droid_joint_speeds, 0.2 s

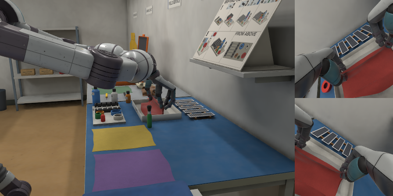R joints 94 2 -84 68 39 -74 69, 821 225 63, -8 0 -100, 100 4 -8, 0, tips 21 47 154, 30 66 156, 6 64 155. L joints 80 59 -66 89 55 -56 35, 798 422 57, -9 -1 -100, -100 -3 9, 0, tips 22 -47 152, 29 -66 154, 6 -67 154. Torso joints 469. Base. Camera 512 -1118 455, 16 96 -25, 99 -17 -2

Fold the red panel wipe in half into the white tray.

[-0.02, -0.09, 0.01, -0.25, 0.03, 0.09, -0.13, 1.00, 0.000, 0.000, 0.000, 0.000, 0.000, 0.000, 0.000, 0.000, 0.000, 0.00, -0.09, 0.00, -0.15, 0.00, 0.04, -0.07, 1.00, 0.000, 0.000, 0.000, 0.000, 0.000, 0.000, 0.000, 0.000, 0.000, 0.000, 0.000, 0.000, 0.00]
